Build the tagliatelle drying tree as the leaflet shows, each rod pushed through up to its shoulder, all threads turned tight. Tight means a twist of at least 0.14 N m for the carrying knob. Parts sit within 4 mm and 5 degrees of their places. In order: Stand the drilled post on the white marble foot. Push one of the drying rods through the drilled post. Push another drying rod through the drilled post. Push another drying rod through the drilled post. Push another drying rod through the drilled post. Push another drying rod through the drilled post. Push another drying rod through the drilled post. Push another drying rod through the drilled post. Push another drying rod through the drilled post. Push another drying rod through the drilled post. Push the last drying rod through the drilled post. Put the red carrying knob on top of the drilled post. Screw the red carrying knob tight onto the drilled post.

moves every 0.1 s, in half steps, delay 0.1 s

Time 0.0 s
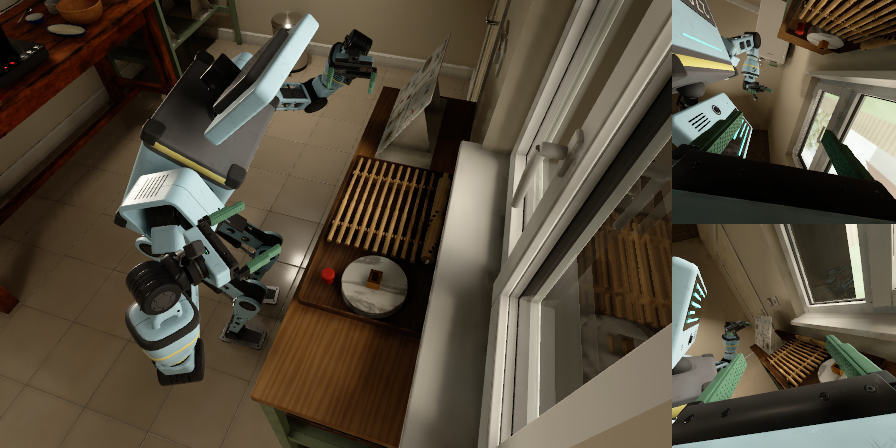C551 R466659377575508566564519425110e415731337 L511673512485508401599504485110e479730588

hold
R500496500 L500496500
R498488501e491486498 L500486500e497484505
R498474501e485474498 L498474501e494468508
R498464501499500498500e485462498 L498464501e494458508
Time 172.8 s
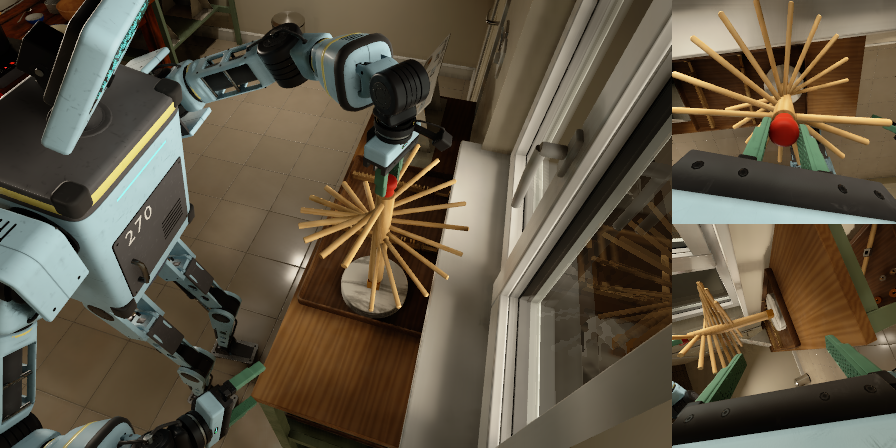C551 R461716320563538568474593473110e351707291 L527648392501600500430501428036e478612449

L500500500500618500500
L500500500500620500500e502504500
L500500500500620500500
L500500500500620500500
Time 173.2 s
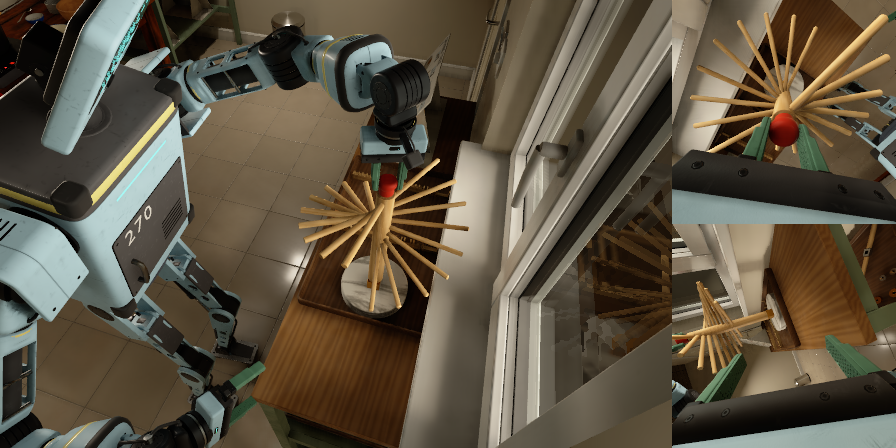C551 R461716320563538568474593473110e351707291 L527648392500600500400500510036e478613449

L500500500500618500500e502506498
L500500500500618500500
L500500500500616498500
L500500500500618498500e502502502
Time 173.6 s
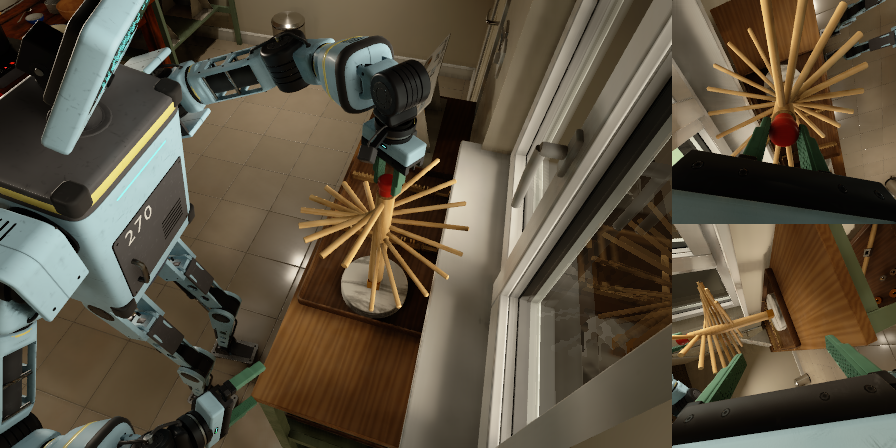C551 R461716320563538568474593473110e351707291 L527648392500600500446500584036e479614449

L500500500500618500500
L500500500500616500500
L500500500500608500500e500502500
L500500500500570500500
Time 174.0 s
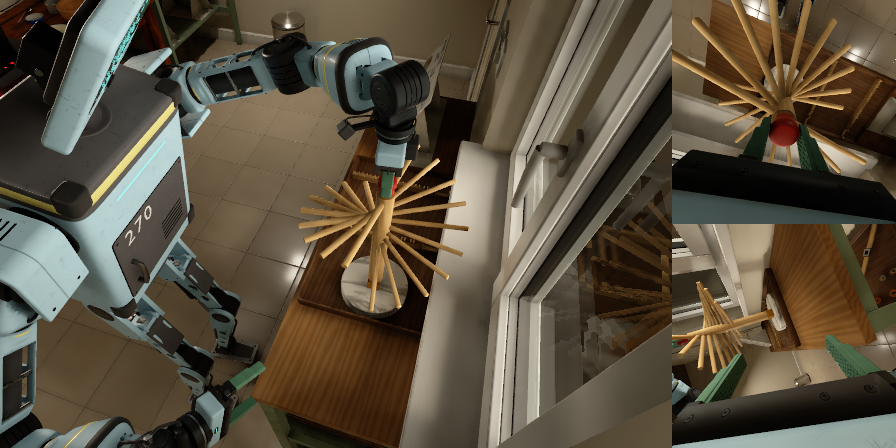C551 R461716320563538568474593473110e351707291 L527649392501600500529500596036e480616449

L500500500500528500500
hold
hold
L500500500500452500510
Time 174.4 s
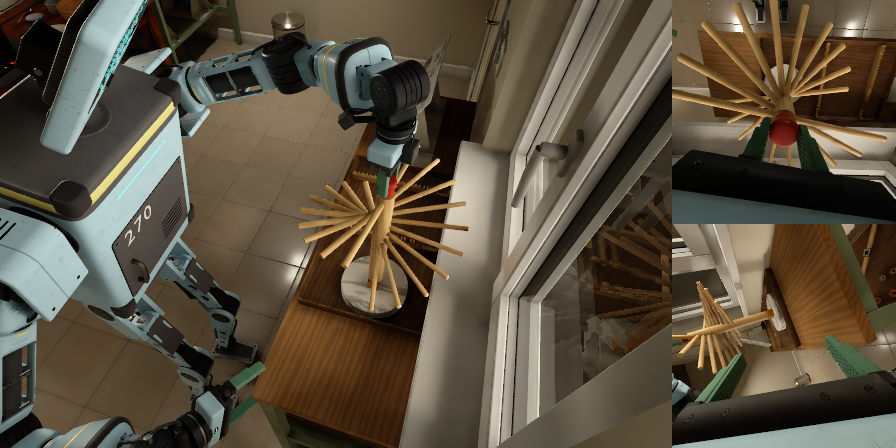C551 R461716320563538568474593473110e351707291 L527649392501600500549499587036e479615449

L500500500500404500509e496486502
L500500500500386500500
L500498500500382500500e494486500
L500498500500382500500
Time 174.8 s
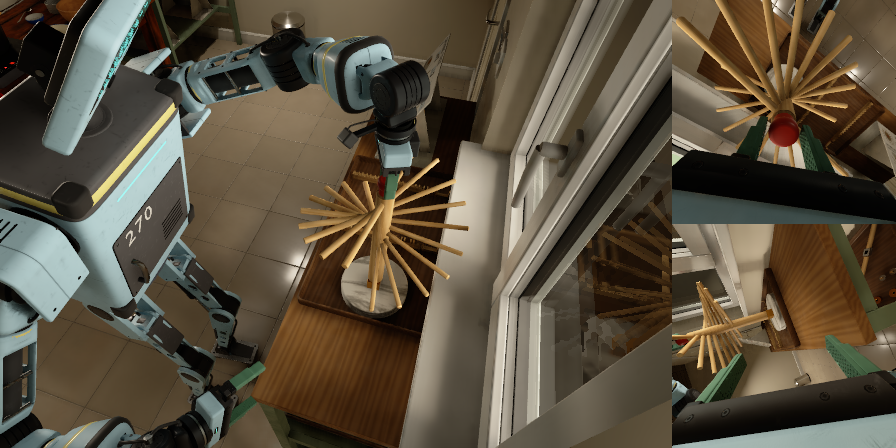C551 R461716320563538568474593473110e351707291 L527649392501600500483500599045e479614449

L500500500500382500500
L500504500500382500500e496492502
L500500500500382500500
L498496500500384500500
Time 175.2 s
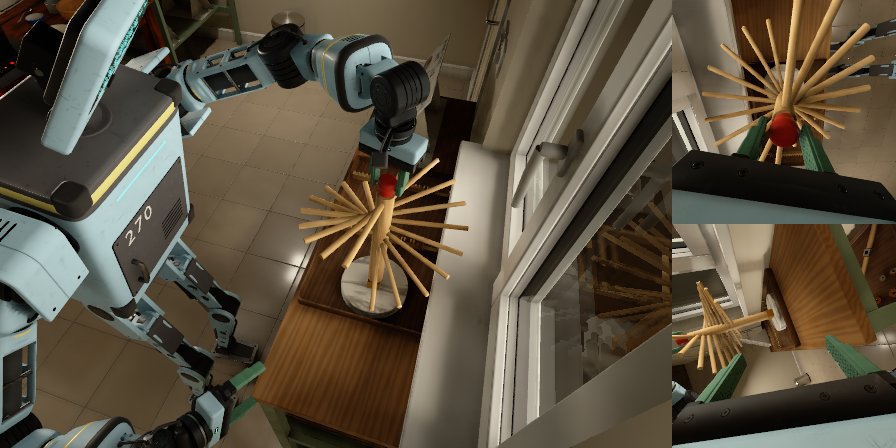C551 R461716320563538568474593473110e351707291 L527649392501600500412501548045e478612449

L500500500500382500500e496492498
L500500500500382500500
L500500500500382500500
L500502500500382500500e494490500
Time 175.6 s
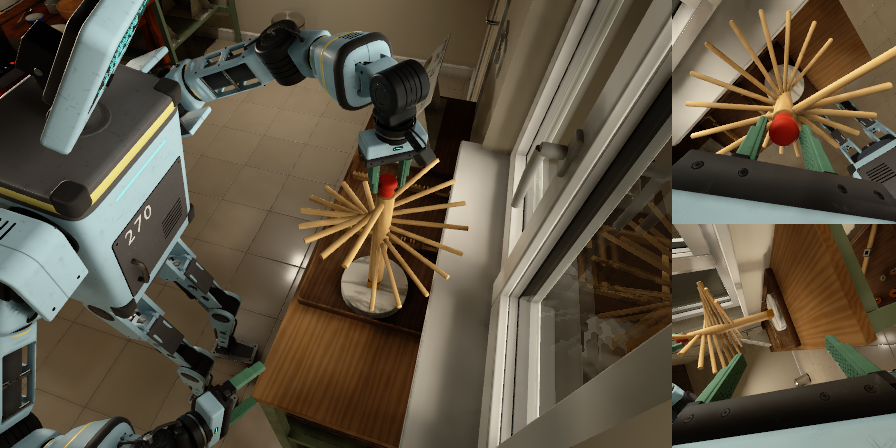C551 R461716320563538568474593473110e351707291 L527648392501600501408501461045e477610449

L500500500500382500500
L500498500498382500500
L500498500498382500500e494488502
L500500500500382500500
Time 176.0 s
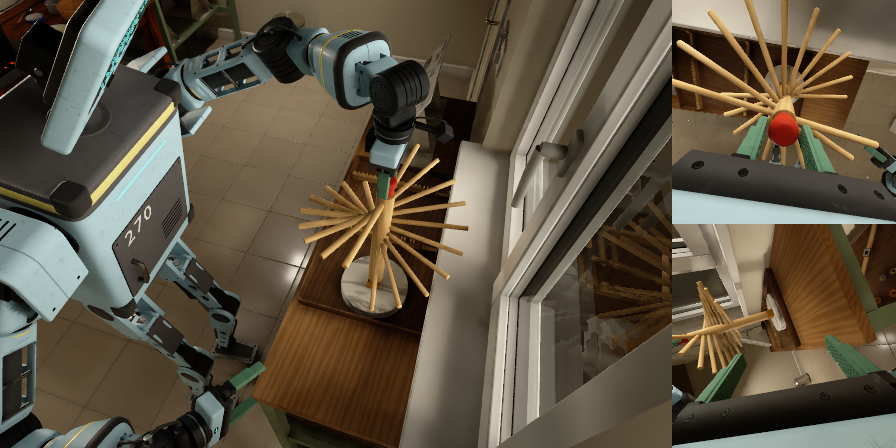C551 R461716320563538568474593473110e351707291 L527649392501600500472500404045e477608449

L500500500500382500500
L500500500500388500500e494490498
L500498500500394500500
L500500500498392500500
